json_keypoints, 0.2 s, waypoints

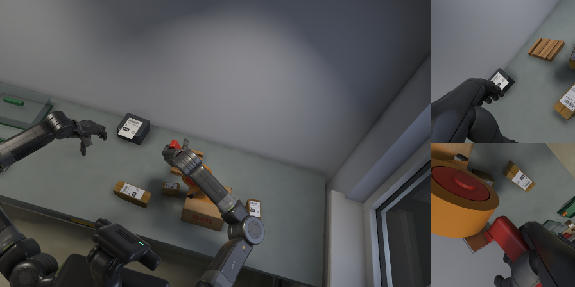R 611 -24 319, 96 5 -26, -24 57 -79, 0, tips 6 16 123, 14 29 75, 5 31 75, -9 28 72, -19 29 71. L 541 297 271, 0 -1 -100, -94 35 0, 85, tips 15 3 124, 21 -97 125, 4 -97 125, -13 -98 122, -27 -96 107. Base. Camera -202 -169 1387, 63 2 -77, 22 -96 16
{"right": {"points": [495.1, -30.0, 350.1, 613.3, -29.8, 327.0, 608.5, -18.5, 311.3], "thumb": [5.6, 15.6, 122.6], "index": [14.1, 29.0, 75.2], "middle": [4.6, 31.4, 75.5], "ring": [-8.8, 27.5, 72.5], "little": [-19.2, 28.8, 70.8]}, "left": {"points": [540.8, 297.9, 391.1, 491.5, 315.6, 271.1, 589.8, 278.9, 271.1], "thumb": [14.9, 3.4, 124.2], "index": [20.6, -96.5, 125.0], "middle": [4.3, -96.6, 124.9], "ring": [-12.6, -97.5, 121.7], "little": [-27.3, -95.8, 106.6]}, "base": [0.0, 0.0, 0.000]}

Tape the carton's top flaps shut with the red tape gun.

{"right": {"points": [495.5, 1.2, 339.7, 613.7, 1.2, 316.6, 608.9, 12.5, 300.7], "thumb": [5.4, 17.7, 123.4], "index": [11.9, 28.0, 67.3], "middle": [5.5, 30.5, 74.0], "ring": [-9.0, 27.2, 67.8], "little": [-16.5, 28.0, 68.4]}, "left": {"points": [540.9, 312.2, 394.6, 491.3, 330.4, 274.8, 589.5, 294.0, 274.4], "thumb": [15.0, 3.4, 123.9], "index": [20.6, -96.2, 125.4], "middle": [4.2, -95.0, 125.5], "ring": [-12.2, -97.2, 122.0], "little": [-27.8, -97.6, 105.4]}, "base": [0.2, 0.0, 0.000]}
